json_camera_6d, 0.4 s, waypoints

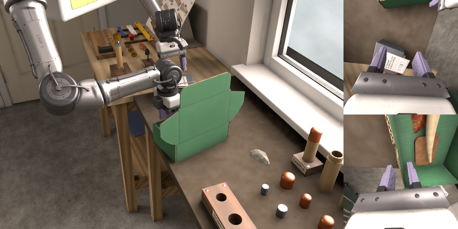R -13 11 1134, 1 82 57, 55 48 -69, 30. L 8 -166 1216, 15 93 34, -95 23 -20, 61. Base. Camera 738, -1 -82 -58
{"right": {"position": [-0.013, 0.011, 1.134], "rotation": [0.834, -0.323, 0.446, 0.551, 0.475, -0.686], "gripper": 0.030}, "left": {"position": [0.008, -0.166, 1.216], "rotation": [0.261, 0.292, -0.920, -0.953, 0.230, -0.197], "gripper": 0.061}, "base": [0.000, 0.000, 0.000]}

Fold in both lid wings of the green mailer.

{"right": {"position": [-0.025, -0.031, 1.075], "rotation": [0.834, -0.324, 0.446, 0.551, 0.475, -0.686], "gripper": 0.026}, "left": {"position": [0.090, -0.149, 1.153], "rotation": [-0.181, 0.340, -0.923, -0.983, -0.058, 0.171], "gripper": 0.026}, "base": [0.000, 0.000, 0.001]}
